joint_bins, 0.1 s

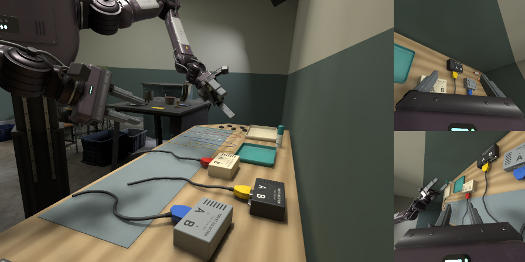R joints 69 21 -92 93 -20 12 -54, 434 216 210, -6 93 -37, 47 -30 -83, 39. L joints 43 120 -100 120 30 2 -46, 395 516 208, 90 0 -43, 33 -65 68, 102. Torso joints 824. Camera 938 61 299, -82 52 -25, 53 85 5

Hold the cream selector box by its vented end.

121 126 131 124 132 127 137 84 126 126 139 124 107 129 101 234 129
